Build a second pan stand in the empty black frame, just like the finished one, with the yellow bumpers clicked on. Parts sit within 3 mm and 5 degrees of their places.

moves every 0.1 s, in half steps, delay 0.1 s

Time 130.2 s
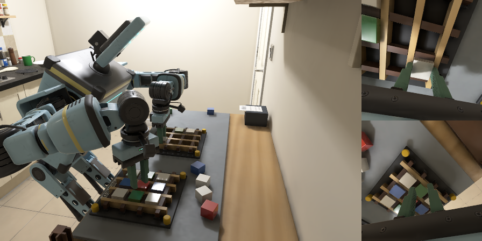C524 R475614387500600499428499430024e402580374 L483633488498600499481499402038e500586563

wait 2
L500500500500500500510
L500498500500500500505
L500488500
L500476500
L500470502
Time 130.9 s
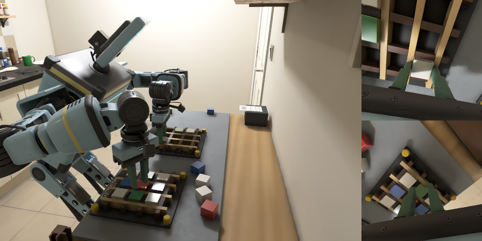C524 R475614387500600499428499430024e402580374 L483632488498600499481499402043e500585563

L499472508500498500500
L501482528500496500500e503482526
L502494553500494500500
L503500585500492500503
L504502611500490500507
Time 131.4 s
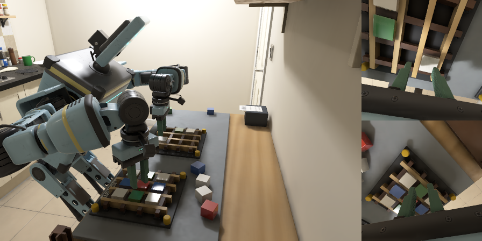C524 R475614387500600499428499430024e402580374 L483626494499600499483499401043e500581569

L505500623500490500500
L503500627500490500505
L503500627502490502500e476500628
L505500627502490502500
L505500627502490500500
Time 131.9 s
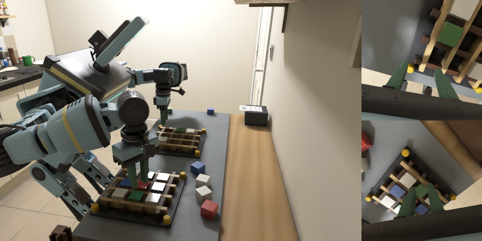C524 R475614387500600499428499430024e402580374 L484626526499600498493498400055e498584601

L502500629502490500500
L503500627502490500500
L505500625500490502500
L505500625500490502500
L503500623502490500500
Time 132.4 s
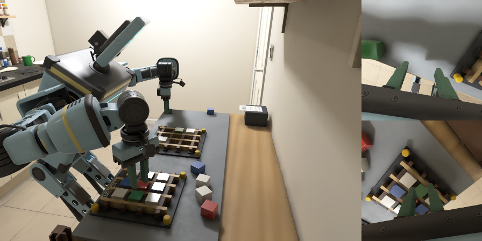C524 R475614387500600499428499430024e402580374 L484626563499600498503498400055e473587642

L503500607502490500500
L503500585502490500500
L502504555
L501506526500496500500
L501508508500498500500
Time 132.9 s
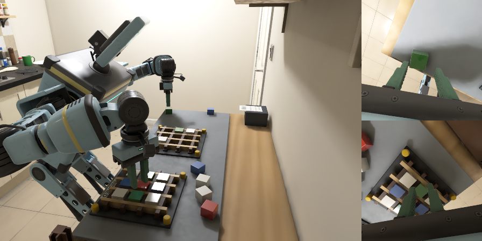C524 R475614387500600499428499430024e402580374 L485627586499600499510499401055e453588655

L500510500
hold
L500502500
hold
hold
L500510500
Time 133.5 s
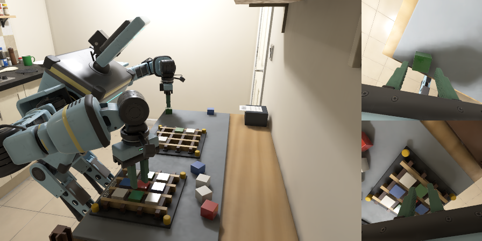C524 R475614387500600499428499430024e402580374 L485628587499600499511499401055e453588655

L502520500
L500526500
L500526500
L500520500
L500512500
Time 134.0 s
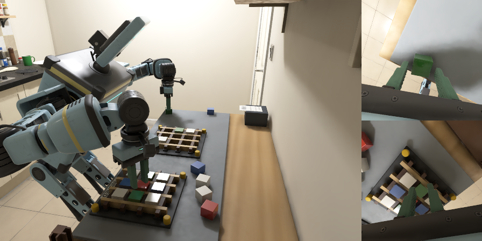C524 R475614387500600499428499430024e402580374 L485634587499600499511499401055e452590656

hold
hold
L500500500500500500460
L500500500500500500460
L500500500500500500460
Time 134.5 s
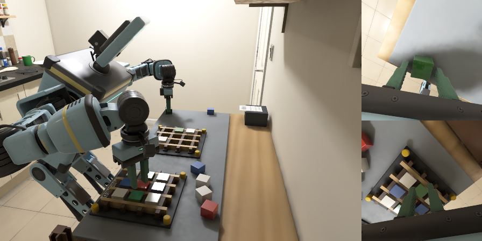C524 R475614387500600499428499430024e402580374 L485635587499600499511499401052e452590656

L500500500500500500462
hold
hold
L501486494
L502468484500502500500
L505452456500506500500e555484472
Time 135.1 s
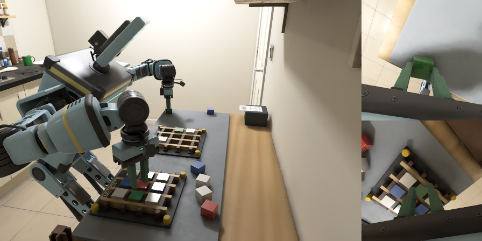C524 R475614387500600499428499430024e402580374 L485633586499600499511499401038e454589655

L508446428500508500500e586478449
L510454403500510500500e606478427
L512470387500510500500e615486404
L513484379500508500500e608486389
L511496376500508500500e592484387
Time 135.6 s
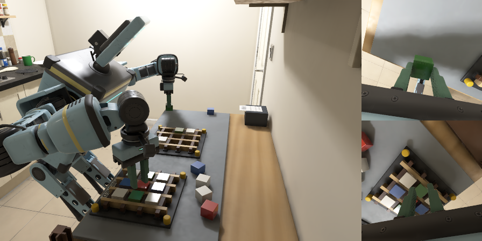C524 R475614387500600499428499430024e402580374 L487622566499600499504499400038e475585640

Re500498500 L511500376498510498500
L511502378498510498500
L511500376500510500500
L513498377500510500500e541490378
L511502376498510500500e529490382
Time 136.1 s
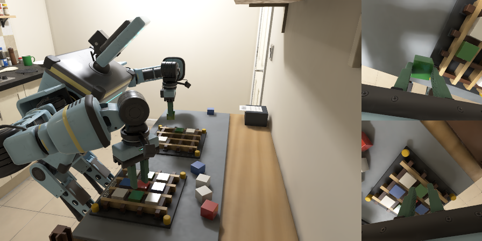C524 R475614387500600499428499430024e402580374 L491622532499600500495500400038e496583607

L511500376498510500500e518490385
L513500379498510498500e509492382
L513502381498510498500e500494387
L512508391498510500500e493496397
L510512409500510500500
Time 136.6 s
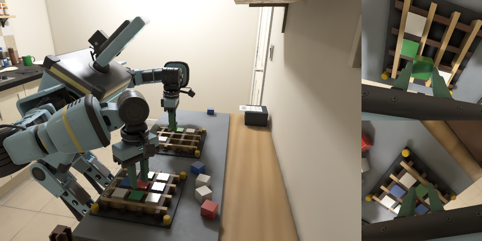C524 R475614387500600499428499430024e402580374 L494622500499600499486499401038e501580575

L508514441
L505516470498504500500
L505510490
hold
hold
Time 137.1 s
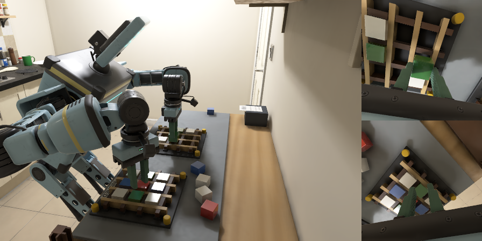C524 R475614387500600499428499430024e402580374 L495625485498600499481499402038e499581561

hold
L500502500
L500504500
L500506500498500498500
L500508502
L500510502
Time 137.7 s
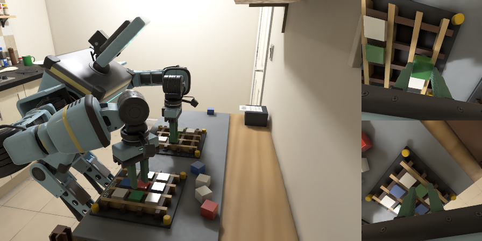C524 R475614387500600499428499430024e402580374 L496626485499600498481498402038e499582562

L500512500
L500512498
L500510500
L500508500
L500510500
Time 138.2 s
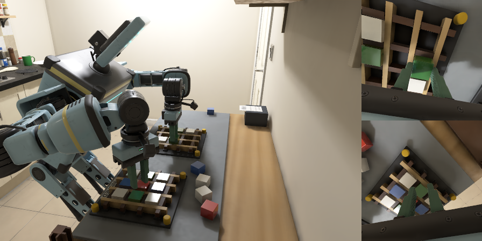C524 R475614387500600499428499430024e402580374 L496629485499600498481498402038e499583562

L500510500
L500510500
L500510500
L500512500
L500508500
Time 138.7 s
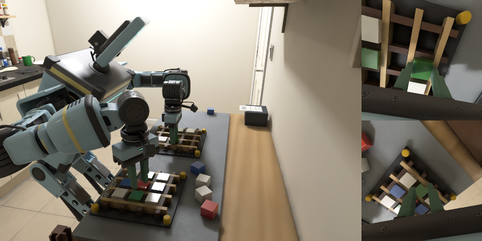C524 R475614387500600499428499430024e402580374 L496632485499600498481498402038e499585562

hold
hold
L500500500500500500510
L500498500500500500505
L500488500
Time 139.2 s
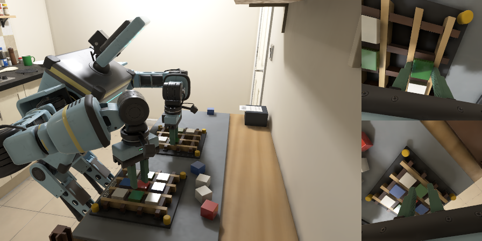C524 R475614387500600499428499430024e402580374 L496633485499600498481498402047e499586562

L500476500
L500470502
L503472506
L514482524
L525494547500498500503
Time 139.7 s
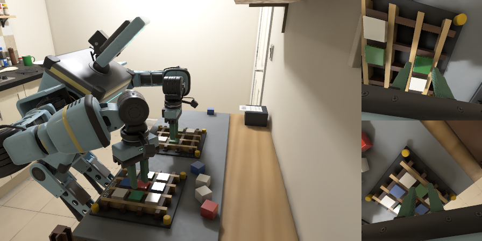C524 R475614387500600499428499430024e402580374 L497626487499600498481498402043e500583564

L538500574e510498575
L548500596500498500504
L553498608
L555500610502498502505
L557500611
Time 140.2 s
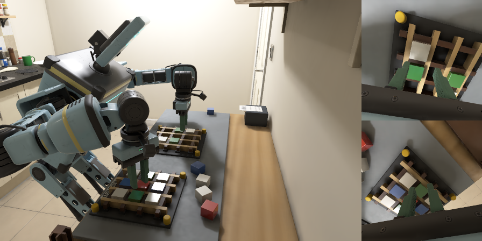C524 R475614387500600499428499430024e402580374 L508626510500600498482498402054e501583583

L557502611502498500500e484504595
L557500611500496500500e478502590
L557498611e473502588
L557498611502498500500e469500581
L555504610502498500500e470504569
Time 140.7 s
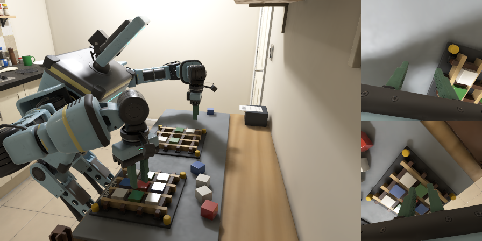C524 R475614387500600499428499430024e402580374 L523626540499600498485498401055e496585609

L555500608502498500500e469504563
L557498611e470502555
L557500611500498500500e471502549
L555502608500496500500e473502541
L548500594
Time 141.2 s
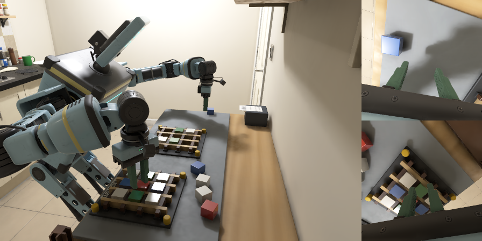C524 R475614387500600499428499430024e402580374 L537627570499600498487498401055e487586625

L538500574502498500500
L523502545
L512506521
L505508507
L502510502
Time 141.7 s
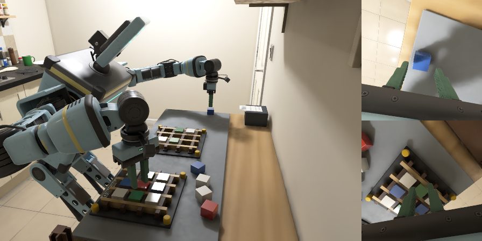C524 R475614387500600499428499430024e402580374 L544628585499600499488499401055e484587630

hold
hold
L498500498
hold
L500502500
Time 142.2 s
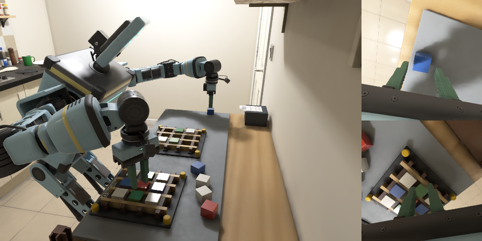C524 R475614387500600499428499430024e402580374 L544629585499600499488499401055e484587630

L500510500
L500520500
L500526500
L500526500
L500520500
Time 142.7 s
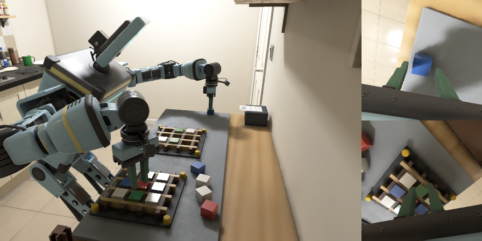C524 R475614387500600499428499430024e402580374 L544633585499600499488499401055e484589630

L500512500
L500506500
hold
hold
L500500500500500500460
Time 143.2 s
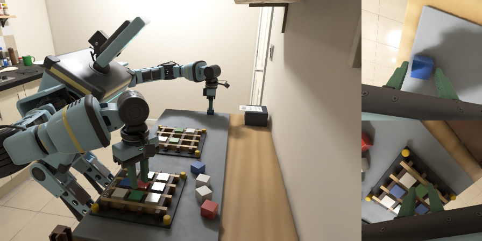C524 R475614387500600499428499430024e402580374 L544635585499600499488499401055e484590631

L500500500500500500460
L500500500500500500460
L500500500500500500490
L500500500500500500490
L500500500500500500490
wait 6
L496484496
L491468487
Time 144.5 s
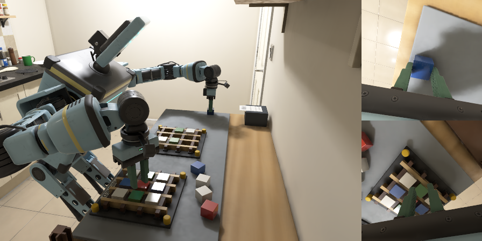C524 R475614387500600499428499430024e402580374 L544635585499600499488499401038e484590631

L474452465500502500500
L456446441e507474489
L442452419500502500500e512472481
L432470406500502500500
L428488402500502500500
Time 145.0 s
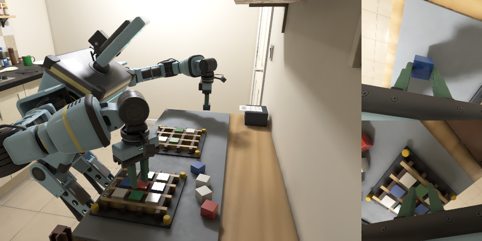C524 R475614387500600499428499430024e402580374 L536624572500600499487499401038e485585628

L428496402
L428500400498502502500e527494453
L428500400500504502500e530492441
L428500400500504500500e531492433
L428500400e530492427
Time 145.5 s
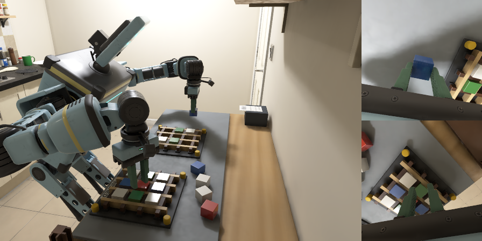C524 R475614387500600499428499430024e402580374 L517622545499600499485499401038e492583616

L428498400498502500500e526488422
L428496400
L428500400500502500500
L430502402500504502500
L437506411e508490410
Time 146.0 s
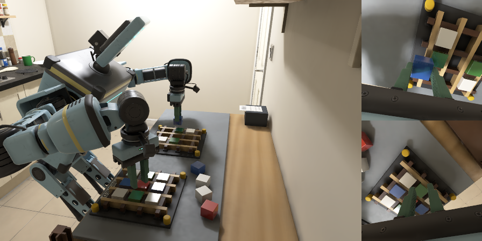C524 R475614387500600499428499430024e402580374 L497622518499600499483499402038e500581593

L446512426498502500500
L465514452
L482514476
L495510491
hold
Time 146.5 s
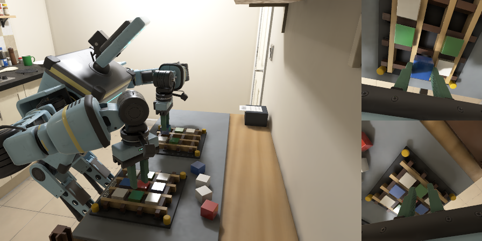C524 R475614387500600499428499430024e402580374 L485625501499600499481499402038e501580576

L500500500
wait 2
L500502500
L500506500
L500508500
L500508500
